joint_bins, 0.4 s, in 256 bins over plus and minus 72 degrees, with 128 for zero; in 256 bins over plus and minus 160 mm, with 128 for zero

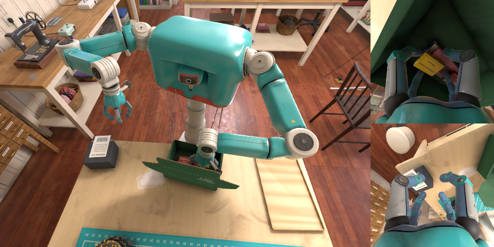R joints 77 56 -56 122 87 -98 35, 403 -186 1122, 17 0 -98, 69 71 12, 43, tips 0 -28 123, 28 0 123, 0 28 123, -28 0 123. L joints 57 52 -66 118 -108 88 87, 373 199 944, 0 -1 -100, 98 21 -1, 59, tips 0 36 123, 36 0 123, 0 -36 123, -43 0 123. Torso joints 537. Base. Camera 674 273 1683, -52 -27 -81, -44 90 -2

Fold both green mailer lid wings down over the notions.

128 128 128 128 128 128 128 86 128 128 128 128 128 128 128 128 128 128 128 128 135 132 135 133 139 135 130 120 128 128 128 128 128 128 128 128 128 131 128 128 128 128 128 128
